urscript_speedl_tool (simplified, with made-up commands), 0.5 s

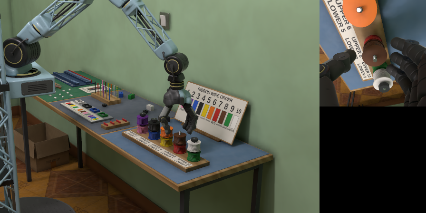R 84 700 1873, 4 100 0, 96 -4 29, 66, tips 0 -44 176, 30 41 178, 0 45 178, -30 41 178. Base. Camera 821, 0 31 95, 100 -1 0

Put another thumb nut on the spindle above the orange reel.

speedl(in_tool([0.240, -0.054, -0.067, -0.01, 0.01, 0.16]), a=5)
rq_move(147)
set_thumb([0.000, 0.000, 0.000])
set_index([0.000, 0.000, 0.000])
set_middle([0.000, -0.003, 0.000])
set_ring([0.000, 0.000, 0.000])
set_base([0.000, 0.000, 0.000])
